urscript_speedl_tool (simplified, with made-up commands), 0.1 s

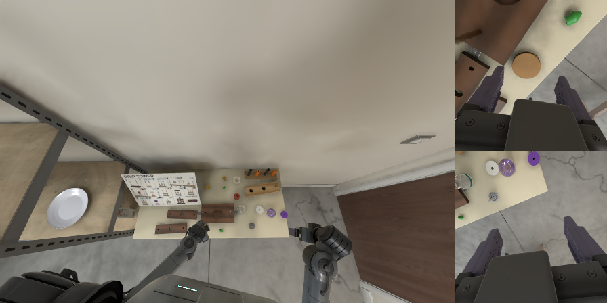R 329 749 -60, 0 100 0, 98 0 -19, 94. L -144 1031 -62, 1 100 0, 44 0 -90, 78. Base. Head 11 66. Camera 1108, 0 91 41, 100 0 0

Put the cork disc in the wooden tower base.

right: speedl(in_tool([0.000, 0.000, 0.000, 0.00, 0.00, 0.00]), a=5)
right: rq_move(0)
left: speedl(in_tool([-0.028, -0.024, 0.015, -0.02, 0.02, -0.70]), a=5)
left: rq_move(42)
set_base([0.000, 0.000, 0.00])
set_head([0.00, 0.00])
